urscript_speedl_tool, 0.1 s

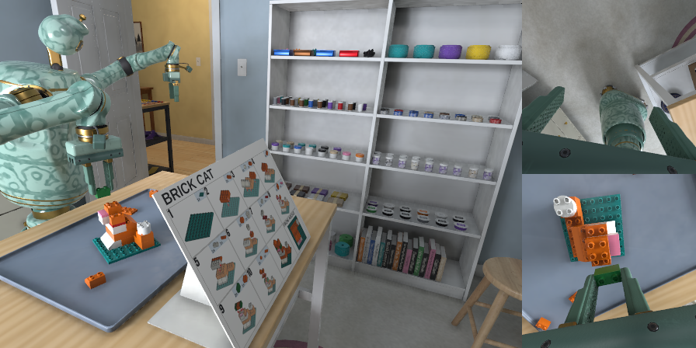R -388 308 735, 0 100 -2, -67 -1 -74, 30. L -416 187 1585, -1 100 0, 42 1 -91, 110. Base. Camera 462, 1 34 94, 100 -2 0

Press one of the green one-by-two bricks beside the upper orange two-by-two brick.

speedl(in_tool([-0.005, -0.013, 0.097, 0.02, 0.02, 0.27]), a=5) # right
rq_move(255) # right
speedl(in_tool([0.000, 0.000, 0.000, 0.00, 0.00, 0.00]), a=5) # left
rq_move(0) # left
set_base([0.000, 0.000, 0.00])
